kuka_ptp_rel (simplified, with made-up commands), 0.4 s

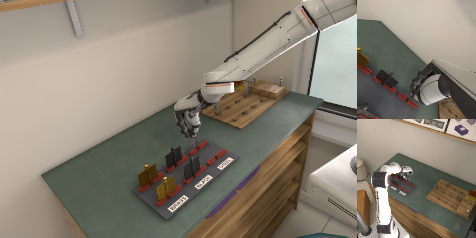R joints -45 16 111 -65 35 64, 559 373 116, 10 -10 -99, 97 24 8, 0, tips 21 55 176, 34 74 178, 10 75 177, -15 61 79, -31 59 72. Torso joints 526. Base. Camera -154 782 671, 76 -39 -51, -51 -85 -11

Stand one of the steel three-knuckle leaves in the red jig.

PTP_REL {A1 -0.11, A2 0.55, A3 0.32, A4 -1.20, A5 -0.47, A6 1.72}
SET_thumb({thumb_x 1.0, thumb_y 0.6, thumb_z -0.4})
